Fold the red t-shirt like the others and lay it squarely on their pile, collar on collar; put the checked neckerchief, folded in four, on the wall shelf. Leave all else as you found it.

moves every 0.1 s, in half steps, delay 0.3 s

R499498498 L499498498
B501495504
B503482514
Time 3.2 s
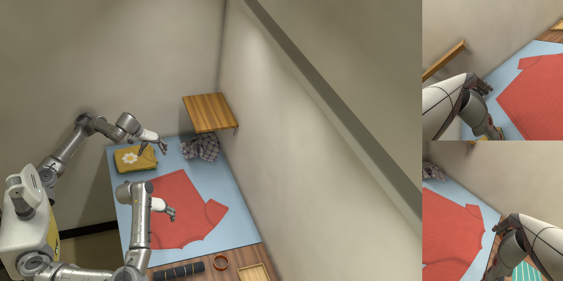C543 R474854504500600500597500526103t509490633i525612635m507613635r489613631e460824414 L459855600500600500403500474104t509510633i525388635m506387635r489387631e371848639

B505468524
R501500488 B506462529
B505466526
B503480516
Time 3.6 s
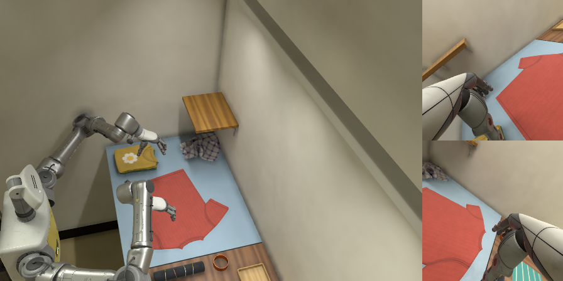C543 R475854505500600499596500529103t509490633i525612635m507613635r489613631e463824413 L457855600500600499404500471104t509510633i525388635m506387635r489387631e370848637

B502492511
B502495519
L495500504 B503491536
B504486550
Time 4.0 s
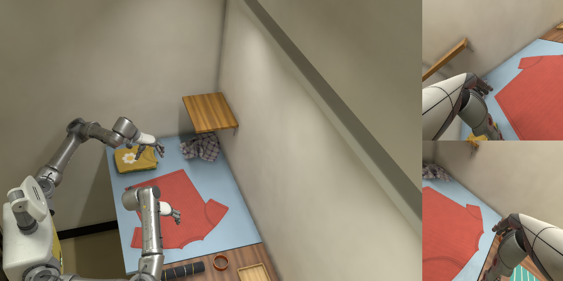C543 R480854500500600500594500534103t509490633i525612635m507613635r489613631e473824410 L456855594500600500406500466104t509510633i525388635m507387635r489387631e365848627

B505483560
B506483564
B506484561
B504486553
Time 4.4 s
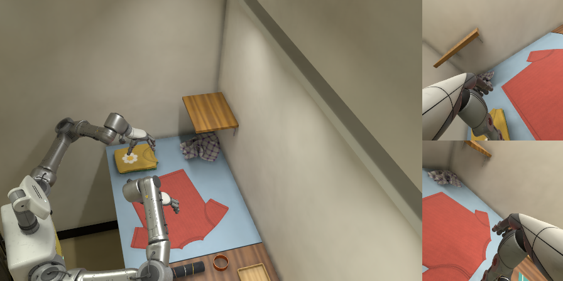C543 R477854514500600500589500545103t509490633i525612635m507613635r489613631e481824420 L443855604500600500411500455104t509510633i525388635m506387635r489387631e352848625

B503490539
B502494522
hold
hold
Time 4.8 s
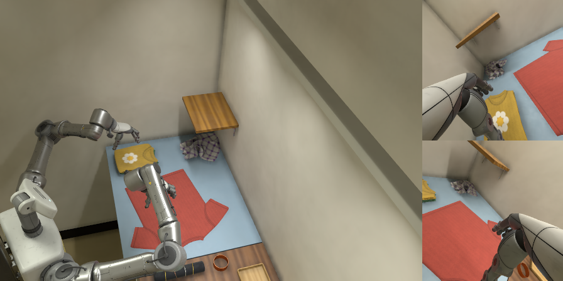C543 R473854531500600499580500560103t509490633i525612635m507613635r489613631e492824440 L423855615500600500420500440104t509510633i525388635m506387635r489387631e329848619

hold
hold
hold
Re503500501 Le503500501
R499500498e503496501 L499500498e498496501
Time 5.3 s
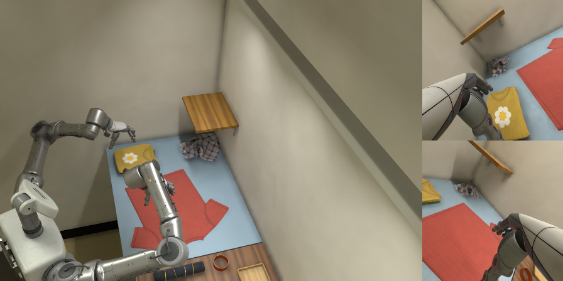C543 R472854533500600500579500562103t509490633i525612635m507613635r489613631e494824444 L421855615500600500421500439104t509510633i525388635m506387635r489387631e324848617

Re504492500 Le496492502
Re506492499 Le496490500
R500500496e506488499 L500498496e494486501
Re506486499 Le494484501
Re506484499 Le494482501
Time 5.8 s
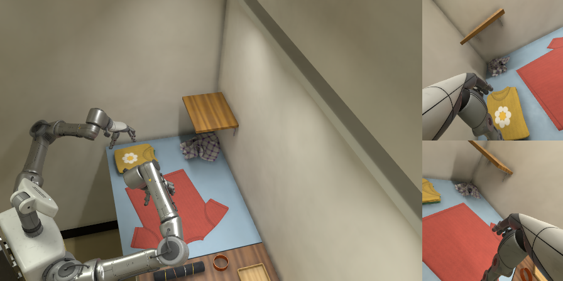C543 R472854533500600500579500561103t509490633i525612635m507613635r489613631e495822444 L421855616500600500421500439104t509510633i525388635m506387635r489387631e323847618

Re507484501 Le494482501
Re507482501 Le493482499
Re507482501 Le493480499
Re505484502 Le493482499
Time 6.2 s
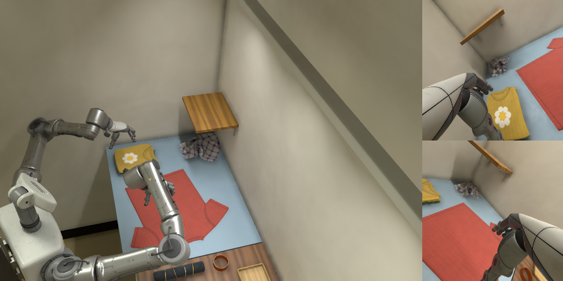C543 R472854533500600500579500561103t509490633i525612635m507613635r489613631e496818444 L421855615500600500421500439104t509510633i525388635m506387635r489387631e321842617

R499498498e504484500 Le496482500
Re504486500 Le496484500
Re503488501 Le497486499
R498496496e503490501 Le500490500
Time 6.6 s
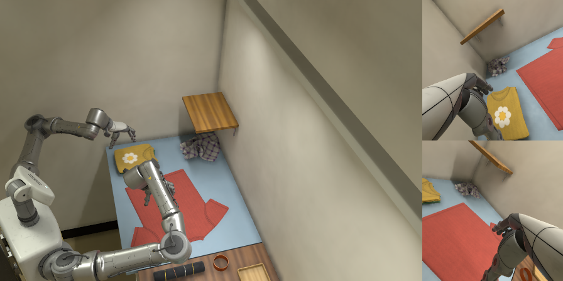C543 R472854533500600500579500561103t509490633i525612635m507613635r489613631e497814444 L421855615500600500421500439104t509510633i525388635m506387635r489387631e319838617

Re503494501 L499496498e502494499
Le500496500
hold
L498498496
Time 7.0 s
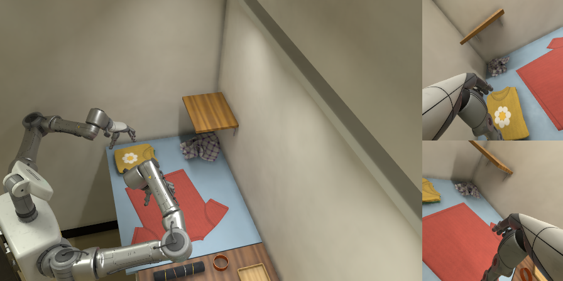C543 R472854533500600500579500561103t509490633i525612635m507613635r489613631e498811444 L421855615500600500421500439104t509510633i525388635m506387635r489387631e317834617

hold
hold
R493504490t500501500i500499500m500499500r500499500 L503504488500506500500t500499500i500501500m500501500r500501500
R487512482t500505501i500497501r500496500 L508510474500512500500t500495501i500503501r500504500
R483518477500498500500t500517503i500491502m500494500 L511516466500516500500t500483503i500509502m500506500r500504500
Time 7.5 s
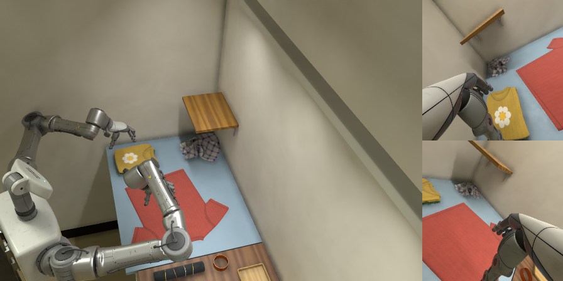C543 R472854533500600500579500561103t509490633i525612635m507613635r489613631e498811444 L421855615500600500421500439104t509510633i525388635m506387635r489387631e317834617

R481522473t501503500i500497500m500497500r500498500 L512518464500518500500t501497500i500503500m500503500r500502500
R479524472t500501499i500497499m500495500r500496500 L512520464500520500500t500499499i500503499m500505500r500504500
R479524472500498500500t499500500i500501500m500499500r500494500 L513522461500522500500t499500500i500499500m500502500r500506500
R479526472t500515501i500492501m500494500r500494500 L513524461500524500500t500484501i500508501m500506500r500506500
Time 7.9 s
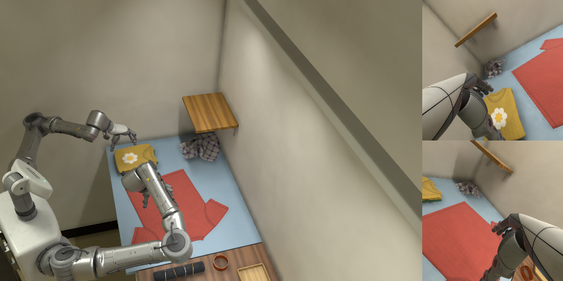C543 R469857530500600500578500562091t510500635i525606637m506609635r489610631e498812442 L423858611500600500416500446092t510500635i525394637m506391635r489390631e319836617

R476528471t500501500i500497500m500498500r500499500 L515524460499524498500t500499500i500503500m500502500r500501500
R475530469500498500500t500498499i500497499m500495500r500498500 L514526459499526498500t500502499i500504499m500505500r500503500
R476530471t500496499i500500499m500495500r500495500 L512528459500528500500t499504498m500505500r500505500
R479530472498498501500i500497499r500495500 L511528462500528500500i500503499m500505500
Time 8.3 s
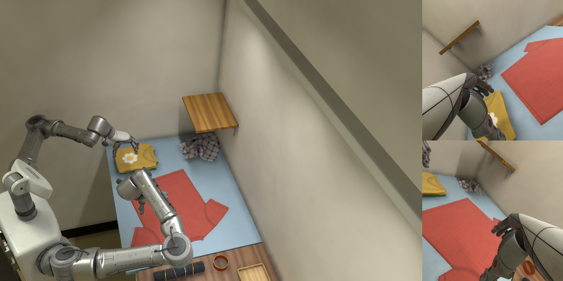C543 R465862525500600500578500563087t510502635i525605636m506606635r489604631e499814440 L425863604499600500409499459087t510498635i525395636m506394635r489396631e320839617

R479532472498498501500t501504500i500495500m500494500r500494500 L512530464500528500500t501497500i500505500m500506500r500506500
R480532474500498500500t501506500i500495500m500495500r500495500 L512532468500528500500t501495500i500505500m500505500r500505500
R480532476500496500500t501508500i500494500m500494500r500494500 L511530471499528498500t501493500i500507500m500506500r500506500
R483532477t501509500i500492500m500495500r500495500 L509530472499530498500t501491500m500505500r500505500
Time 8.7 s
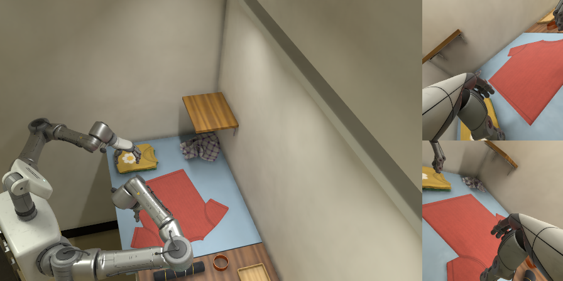C543 R460869519500600500577500564081t511502634i525600635m506600635r489600631e500817439 L428869596500600500402500478081t511497634i525400635m506401635r489400631e322844617

R485532481t501509500i500495500m500494500r500495500 L507530477500528500500t502490500i500505500m500505500r500505500
R486532482500498500500t500502500i500495500m500495500r500495500 L507532482500522500500t501496500i500505500m500505500r500505500
R488532483t500502500i500495500m500495500r500495500 L506530484500518500500t501497500i500505500m500505500r500505500
R489530485t500502500i500495500m500495500r500495500 L504528485500514500500t500497500i500505500m500505500r500505500
